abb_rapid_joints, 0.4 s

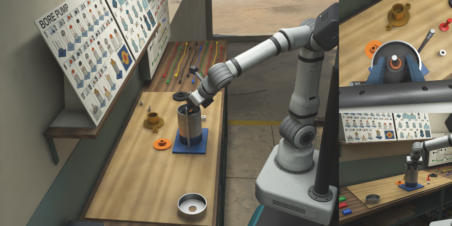R joints -50 -9 116 -41 57 -104, 421 240 167, 64 -9 -77, -15 -99 0, 38. Torso joints 280. Base. Camera -178 1280 871, 48 -71 -51, -86 -51 -9
MoveAbsJ [-49.9,-8.8,115.9,-40.8,56.8,-103.6], vmax, fine, tool0;
g_MoveTo 38.0;
Set_torso [279.8];
Set_base [0.0,0.0,0.0];

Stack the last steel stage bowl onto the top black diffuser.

MoveAbsJ [-51.3,-9.8,115.2,-40.3,59.0,-103.7], vmax, fine, tool0;
g_MoveTo 41.9;
Set_base [-0.1,0.0,0.0];
